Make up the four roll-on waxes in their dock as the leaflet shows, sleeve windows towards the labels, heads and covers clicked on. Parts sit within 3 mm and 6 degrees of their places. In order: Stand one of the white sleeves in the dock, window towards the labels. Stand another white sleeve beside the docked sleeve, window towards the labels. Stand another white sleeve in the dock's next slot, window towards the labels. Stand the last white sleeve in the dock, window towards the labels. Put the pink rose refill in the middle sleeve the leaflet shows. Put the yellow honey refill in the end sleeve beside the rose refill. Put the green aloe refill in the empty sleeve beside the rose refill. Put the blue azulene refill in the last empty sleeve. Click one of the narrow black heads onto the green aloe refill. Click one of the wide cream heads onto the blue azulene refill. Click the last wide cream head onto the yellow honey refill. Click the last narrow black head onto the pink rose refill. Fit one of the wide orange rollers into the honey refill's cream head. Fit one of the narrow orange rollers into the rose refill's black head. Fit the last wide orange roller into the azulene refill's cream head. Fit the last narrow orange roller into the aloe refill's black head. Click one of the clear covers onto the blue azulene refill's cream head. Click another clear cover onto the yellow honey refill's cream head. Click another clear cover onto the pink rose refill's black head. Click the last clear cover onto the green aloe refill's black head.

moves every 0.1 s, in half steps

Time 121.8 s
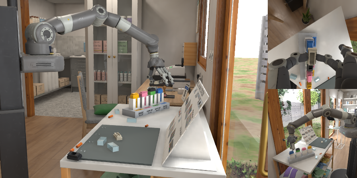C510 R539569688516598491572482433021t500476657i530595676m500519659r470595676e442463661

R505526510
R502510501
hold
hold
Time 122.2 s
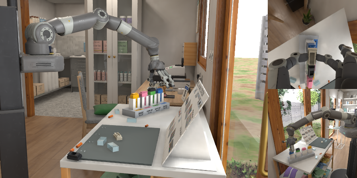C510 R540572690517598492573482434021t500476657i530595676m500519659r470595676e444466661

R498508499501502498500
R497514497503504497500
R498516499
R503512500
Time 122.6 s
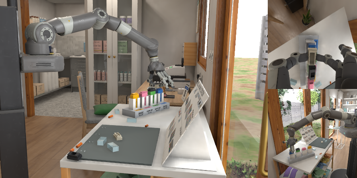C510 R539575690518598493571482432021t500476657i530595676m500519659r470595676e443466662

R506510500
R508504499
R506502500502500507500
R504504498504500517500
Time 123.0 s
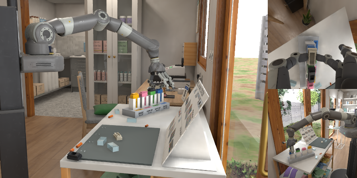C510 R540576690516598493571484432021t500476657i530595676m500520659r470595676e445469660

R504506498506500521500
R503508497507500519500
R498512499
R498520499
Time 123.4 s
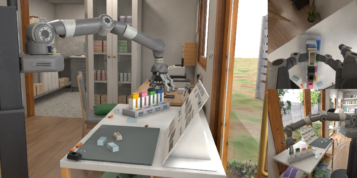C510 R541577689504600497573495431020t500476656i530595676m500520659r470595676e452476655

R497522500
R498524499
R498522499
R498516499
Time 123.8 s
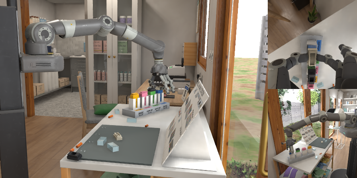C510 R540579690504600497573495432020t500477655i530595676m500520659r470595676e452477655

R498508499499500502500
R498498499
R498486499
R498478499
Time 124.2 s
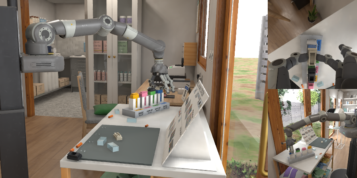C510 R540578690503600497573495431021t500476656i530595676m500520659r470595676e452476655

R500482500
R500492500
hold
hold
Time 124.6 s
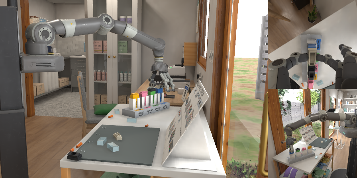C510 R540575690503600497573495432021t500476656i530595676m500520659r470595676e452475655

R498510499
R500520500t500509497m500483492
R500516500t500503499m500494498
Rt500499500m500501500
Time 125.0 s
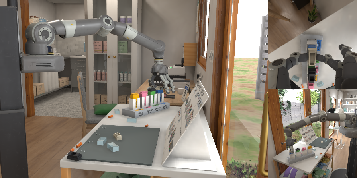C510 R540578690503600497573495432021t500476656i530595676m500520660r470595676e452476655

Rt500498500m500502500
R500502500t500497500m500502500
Rt500496500m500503499
Rt500493501i500514492m500507500r500514492
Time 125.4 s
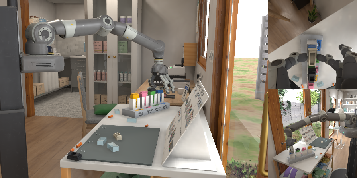C510 R540578690503600497573495432027t500473657i530595676m500523660r470595676e452476655

Rt500495501i500520489r500520488
Rt500497501i500520488r500522486
Ri500517488r500516489
Ri500511491r500511492
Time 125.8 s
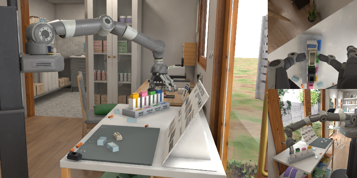C510 R540578690504600497573495432038t500468657i530616664m500529660r470618663e452476655

Rr500506495
Ri500504497r500503497
Rt500501500i500502498r500502498
Rr500504497
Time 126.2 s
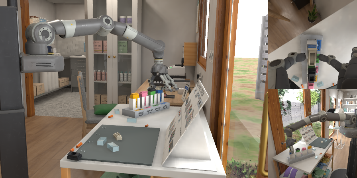C510 R540578690504600497573495432038t500468658i530624657m500529660r470622660e452476655

R500496500
R500476500r500502498
R497454492t500498500m500502500r500501499
R486450464500498500500
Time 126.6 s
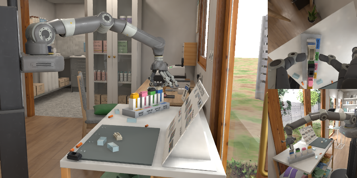C510 R540572688504600497573495432039t500468658i530624657m500530660r470625657e451472655

R474458435500494500500e473412498
R466472413499490502500
R459488397499486502500
R456502389500482503500
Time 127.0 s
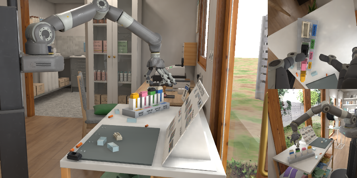C510 R532567668504600498579495439041t500467658i530624657m500531660r470625657e445452652

R455508383499480502500
R454514384499478502500
R453518386500476500500
R454520387500476500500
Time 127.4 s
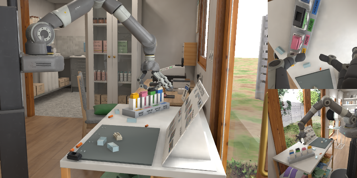C510 R521571643505600499589495454041t500467658i530624657m500531660r470625657e444438640

R456522386499478502500
R456524386499476502500
R456524389499476502500
R454524387500478500500
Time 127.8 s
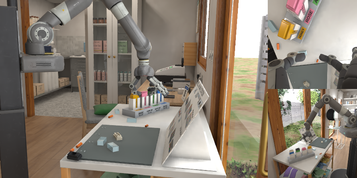C510 R512576618505600499596495471041t500467658i530624657m500531660r470625657e446431626

R454526387500478500500
R457526387500476500500
R457528387499476502500
R456528386500478500500
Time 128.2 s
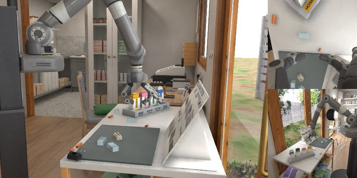C510 R502582593505600500599495490041t500467658i530624657m500531660r470625657e449428607

R454528387500478500500
R454528387500476500500
R456528389500476500500
R457530390500478500500
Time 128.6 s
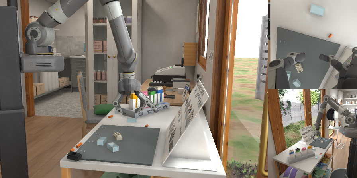C510 R492588568505600501600495508041t500467658i530624657m500531660r470625657e450429584

R454532390500480500500
R454534390498484499500
R458534393498488499500
R463534411500494500500
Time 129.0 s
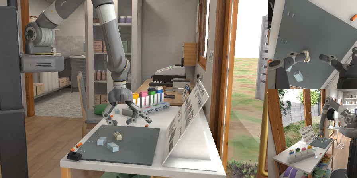C510 R483596544506600501598494520041t500467658i530624657m500531660r470625657e448434562

R475532437500498500500
R487522466
R495510488
hold
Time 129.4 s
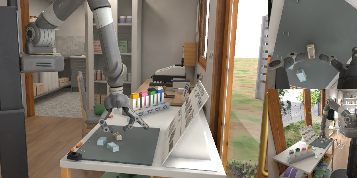C510 R480600538506600501598494520041t500467658i530624657m500531660r470625657e446438553

hold
R499516502
R499532502
R499540502
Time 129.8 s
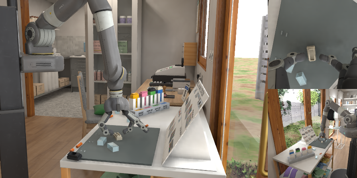C510 R480605538506600501598494520041t500467658i530624657m500531660r470625657e448441552

R500534500
R499520502
hold
Rt500499501
Rt500505501m500496500
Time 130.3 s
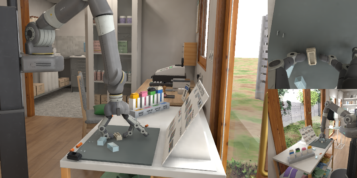C510 R480608538505600501598494520041t500467657i530624657m500531660r470625657e450445551

Rm500495500
Rm500495500
Rt500504500m500495500
Rm500495500
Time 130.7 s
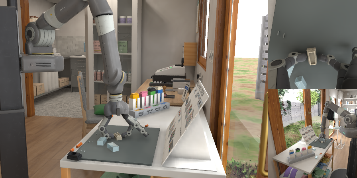C510 R479608538505600501598495520032t500471658i530624657m500526660r470625657e450445551

Rt500503500m500495500
Rt500498500m500495500
Rm500495500
Rm500495500
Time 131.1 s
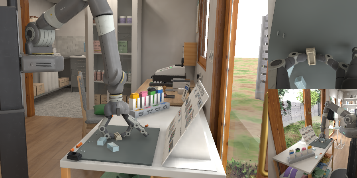C510 R480608538505600501598495520026t500471657i530624657m500520660r470625657e450445551

R500502500t500501501m500499500
Rt500506499i500497503m500493496r500497503
Rt500512496i500494505m500485491r500493506
Rt500515494i500493506m500479488
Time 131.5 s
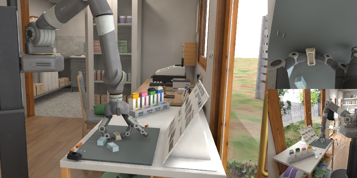C510 R480608538505600501598495520022t500472657i530622659m500518659r470622659e450445551

Ri500492506m500481489r500492506
Rt500515494i500492506m500479489r500492506
Ri500492506r500492506
Ri500492505r500492505
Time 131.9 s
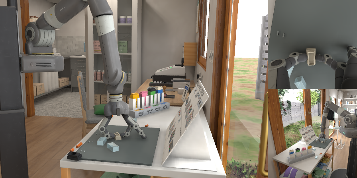C510 R480608538505600501598494520021t500473657i530613666m500518659r470613667e450445551

R502498501i500492505r500492505
R500482500i500492505r500492505
R497464500i500492505r500492505
R499454502i500492505r500492504
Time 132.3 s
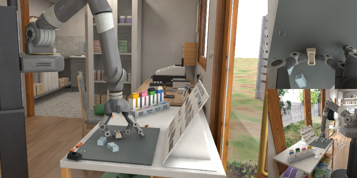C510 R480604538506600501598494520021t500474657i530604672m500518660r470604672e448441552

R500458500i500492504
R501474498500500500500r500495502
Rr500495502
Ri500497501
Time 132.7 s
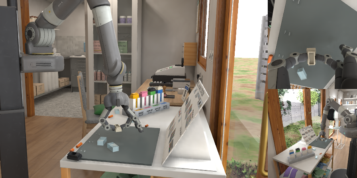C510 R480598538506600501598494520021t500474657i530596676m500518660r470597675e445437554

hold
R500498503
R503486518500502500500
R507472538500504500500
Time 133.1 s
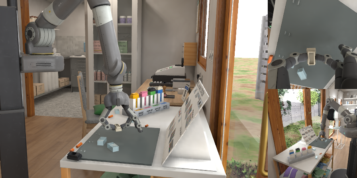C510 R480597539506600501598494520021t500474657i530594676m500518660r470595676e445436555

R512462569498510499500
R516460595497520500500
R520462606497528500500
R521464608496532499500e505468612
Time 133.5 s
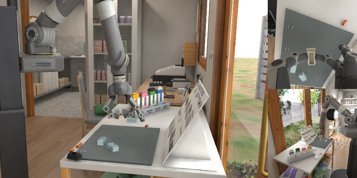C510 R483589558507600499600493505021t500474657i530594676m500518660r470595676e447428574

R520466609496534499500e497472608
R520466612496536499500e490476607
R520468615496536499500e485480603
R520468615496536499500e481484597
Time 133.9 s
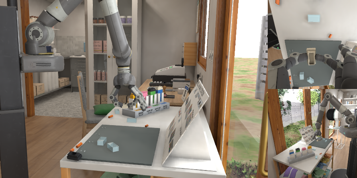C510 R488581583507600494597492479021t500474657i530594676m500518660r470595676e445422597

R519470611494536498500e478488587
R520472609495536496500e476492580
R521472610495536496500e474498586
R522474613495536496500
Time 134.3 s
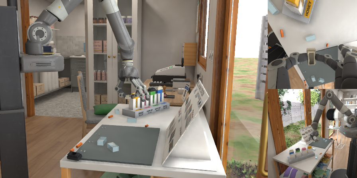C510 R492575607507599488588488453021t500474657i530594676m500518660r470595676e439420616

R522476616495536496500
R522478616495534493500
R520482615497528495500
R519490611498522496500
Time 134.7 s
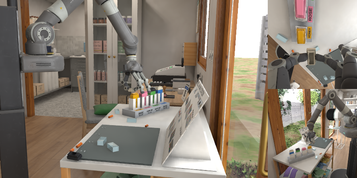C510 R497570632507598483572484433021t500474657i530594676m500518660r470595676e433423635

R515504584497514497500
R510518553
R506516524
R502506507
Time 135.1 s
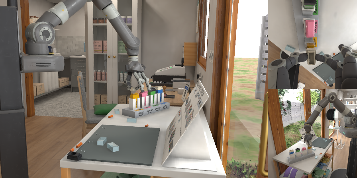C510 R499572646506598481568482429021t500474657i530594676m500518660r470595676e432429644

hold
R498500499501500498500
hold
hold
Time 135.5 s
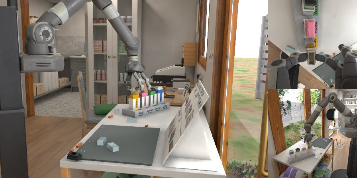C510 R499572646507598482568482429021t500474657i530594676m500518660r470595676e432429644

R500504500
R500510500
R500514497
R500512497
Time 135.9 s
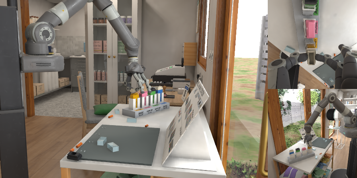C510 R499574645507598482568482429021t500474657i530594676m500518660r470595676e433430645

R500508494
R501504493502500501500
R501504493507500504500
R501504496516500506500
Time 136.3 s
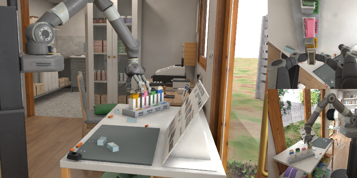C510 R499576644506599484568484428021t500474657i530594676m500518660r470595676e435430643

R501504496520500507500
R501506496519500506500
R501512498512500505500
R499518502
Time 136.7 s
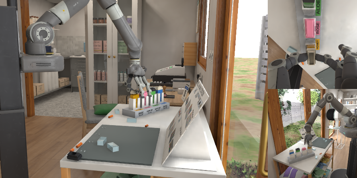C510 R500577644502600496568496427021t500474657i530594676m500518659r470595676e441429633

R499520502
R500520500m500479490
hold
hold
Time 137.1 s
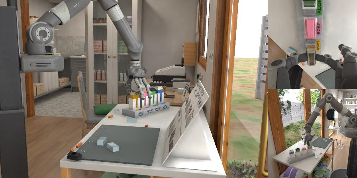C510 R499578644502600496568496427020t500475656i530594676m500518659r470595676e442430633

R500502500
R500494500
R500484500
R498476499
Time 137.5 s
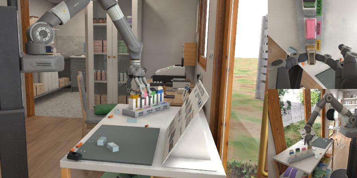C510 R500577644502600496568496427021t500475657i530594676m500518660r470595676e441429633

R498482499
hold
Rm500478488
hold
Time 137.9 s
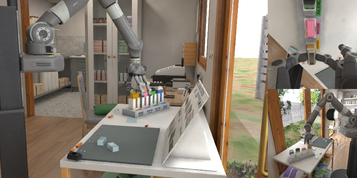C510 R499575644501600496568496427021t500475657i530594676m500518660r470595676e440428632

hold
R500510500
R500520500t500510495m500483491
R500514500t500503499m500494498
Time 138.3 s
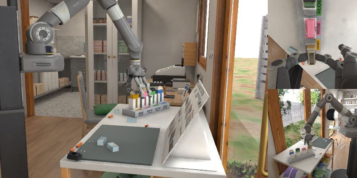C510 R499577644501600496568496427021t500474657i530594676m500518660r470595676e441429633

Rt500499500m500501500
Rt500498500m500502500
Rt500497499m500502499
R500502500t500496500m500503499
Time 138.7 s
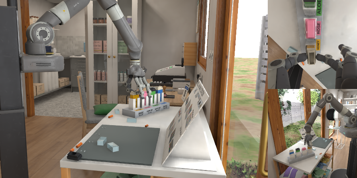C510 R499577644501600496568496427026t500471657i530594676m500521660r470595676e441429633

Rt500492501i500514492m500510500r500514493
Rt500494501i500520489m500508500r500520489
Rt500497501i500520488r500522486
Rt500501500i500514491r500516489
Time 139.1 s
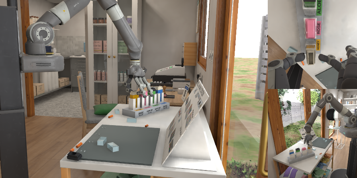C510 R499578644501600496568496427040t500466658i530613666m500529660r470615665e441429633

Rt500503500i500512491r500511491
Ri500509493r500507494
Ri500506495
Rr500505496
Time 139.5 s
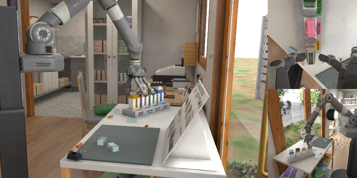C510 R499578644501600496568496427038t500469658i530624658m500529660r470620661e441429633

hold
hold
R498476496
R495454485500502500500t500498500m500502500
